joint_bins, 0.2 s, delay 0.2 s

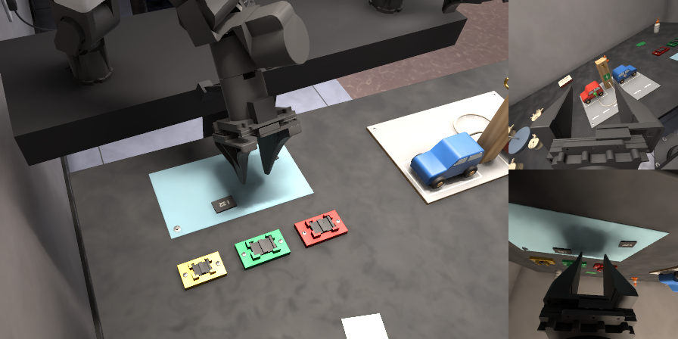R joints 39 3 145 0 111 30, 328 -136 23, 61 3 -79, -5 100 0, 38. L joints -55 -51 171 16 20 120, 281 315 199, 91 -34 -25, -41 -88 -26, 75. Camera 680 -345 522, -55 33 -77, 44 89 6

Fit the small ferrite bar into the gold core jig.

128 125 126 132 128 128 129 128 128 128 128 128 128 255
